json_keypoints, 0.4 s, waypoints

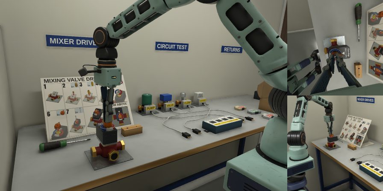R 493 314 162, 0 0 -100, 100 9 0, 7. Base. Camera -137 567 401, 82 -53 -23, -54 -84 3
{"arm": {"points": [492.6, 313.4, 281.7, 479.2, 312.3, 161.7, 506.4, 314.9, 161.8]}, "base": [0.0, 0.0, 0.000]}

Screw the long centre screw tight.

{"arm": {"points": [492.5, 313.3, 282.8, 483.1, 316.4, 162.8, 502.2, 310.7, 162.8]}, "base": [-0.1, 0.0, 0.000]}
